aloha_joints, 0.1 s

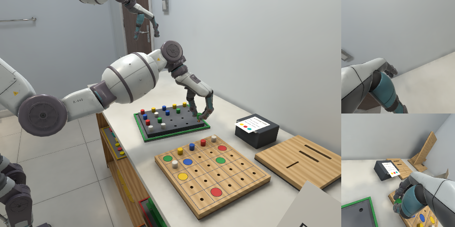R joints 37 27 -1 82 -7 -92 63, 724 -566 117, 1 1 -100, 32 -95 0, 9, tips 22 44 152, 33 73 154, 9 74 154. L joints 102 22 -95 76 59 -65 63, 878 -3 341, 0 0 -100, -100 0 0, 119, tips 22 14 152, 30 -130 154, 6 -130 154. Torso joints 549. Camera 174 -1078 512, 55 69 -47, 77 -64 -3
[1.773, 0.381, -1.662, 1.333, 1.026, -1.140, 1.103, 1.00, 0.022, 0.014, 0.152, 0.030, -0.130, 0.154, 0.006, -0.130, 0.154, 0.642, 0.476, -0.022, 1.438, -0.128, -1.603, 1.101, 0.07, 0.022, 0.044, 0.152, 0.033, 0.073, 0.154, 0.009, 0.074, 0.154, 0.549]

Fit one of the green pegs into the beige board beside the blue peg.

[1.776, 0.381, -1.661, 1.335, 1.026, -1.142, 1.104, 1.00, 0.022, 0.014, 0.152, 0.030, -0.130, 0.154, 0.006, -0.130, 0.154, 0.577, 0.526, 0.033, 1.489, -0.094, -1.624, 1.108, 0.00, 0.022, 0.056, 0.148, 0.032, 0.067, 0.152, 0.008, 0.066, 0.151, 0.548]
